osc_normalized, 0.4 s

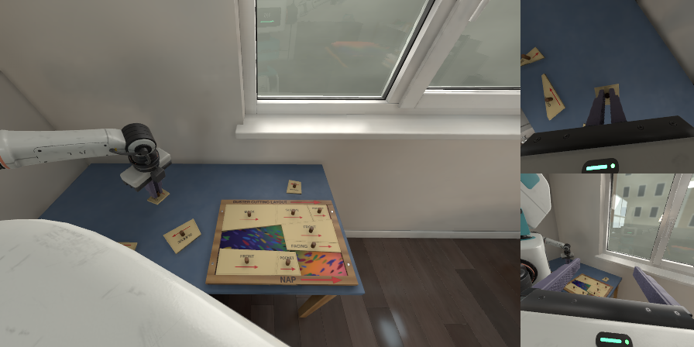R 254 -394 523, 58 80 -13, 80 -59 -8, 128. L 336 536 86, 0 32 -95, 100 2 0, 12. Base. Head 26 46. Camera 142 35 587, 62 31 -72, 44 -90 0

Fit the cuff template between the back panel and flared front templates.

[0.000, 0.000, 0.000, 0.000, 0.000, 0.000, -1.00, -0.004, -0.195, 0.018, -0.009, 0.003, -0.446, 1.00, 0.000, 0.000, 0.000, 0.000, 0.000]
